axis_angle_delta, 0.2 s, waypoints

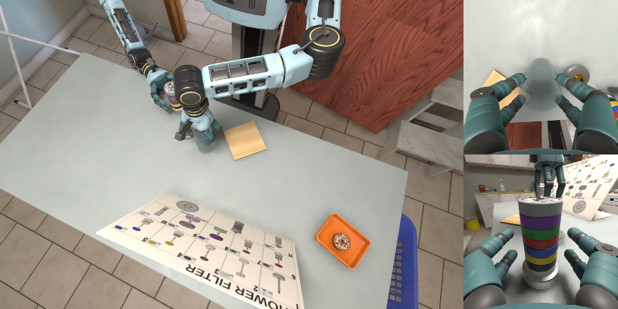R 435 -99 60, 42 90 -7, 91 -42 1, 74, tips 19 -45 131, 19 45 131, -19 45 131, -19 -45 131. L 535 66 98, 0 0 -100, -9 -100 0, 43, tips 19 29 131, 19 -30 131, -19 -31 131, -19 31 131. Base. Camera 794 294 725, -34 -17 -93, -41 91 -1

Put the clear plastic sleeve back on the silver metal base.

right position: 0.0 0.0 0.0; gripper: 7.5; thumb: 0.0 0.0 0.0; index: 0.0 0.0 0.0; middle: 0.0 0.1 0.0; ring: 0.0 0.0 0.0
left position: 0.1 0.0 1.1; gripper: 2.8; thumb: 0.0 -0.7 -0.1; index: 0.0 1.3 -0.2; middle: 0.0 1.3 -0.2; ring: 0.0 -1.3 -0.2
base: 0.0 0.0 0.0
